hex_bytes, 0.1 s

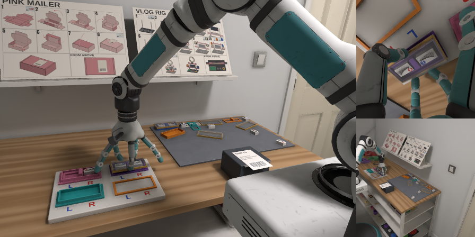R -148 409 694, -1 100 0, -37 0 93, 55, tips 0 -35 146, 101 -33 138, 21 29 146, -21 29 146, -101 -33 138. Base. Camera 453, 1 34 94, 100 -4 0

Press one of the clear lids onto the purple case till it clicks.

8007FF826800800800BFB800800800800800800800800800800800800800800800800800800
